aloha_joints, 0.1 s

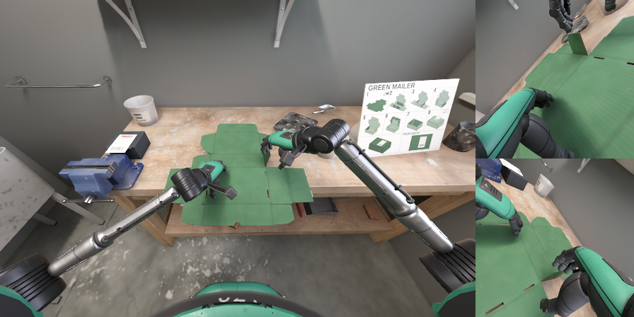R joints 28 41 -29 121 42 -71 8, 484 -122 114, 16 2 -99, 80 58 15, 63, tips 15 8 125, 21 86 126, 4 86 125, -12 87 122, -28 89 109. L joints 24 37 -49 121 8 -68 43, 452 70 20, 19 -1 -98, -94 29 -19, 96, tips 18 9 122, 21 -106 124, 3 -102 127, -13 -107 122, -28 -104 102. Torso joints 324. Base. Head 0 43. Camera 105 0 502, 70 0 -72, 0 -100 0
[0.413, 0.651, -0.849, 2.110, 0.134, -1.182, 0.751, 1.00, 0.018, 0.009, 0.122, 0.021, -0.106, 0.124, 0.003, -0.102, 0.127, -0.013, -0.107, 0.122, -0.028, -0.104, 0.102, 0.491, 0.713, -0.504, 2.106, 0.729, -1.233, 0.144, 0.66, 0.015, 0.008, 0.125, 0.021, 0.086, 0.126, 0.004, 0.086, 0.125, -0.012, 0.087, 0.122, -0.028, 0.089, 0.109, 0.324, 0.000, 0.000, 0.000, -0.005, 0.748]

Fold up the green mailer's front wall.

[0.473, 0.667, -0.832, 2.087, 0.310, -1.189, 0.653, 1.00, 0.019, 0.007, 0.123, 0.021, -0.105, 0.124, 0.004, -0.105, 0.126, -0.013, -0.107, 0.122, -0.028, -0.104, 0.102, 0.425, 0.711, -0.514, 2.181, 0.606, -1.229, 0.248, 0.67, 0.015, 0.007, 0.124, 0.021, 0.086, 0.126, 0.004, 0.086, 0.125, -0.012, 0.087, 0.122, -0.028, 0.089, 0.109, 0.324, 0.000, 0.000, 0.000, -0.005, 0.748]
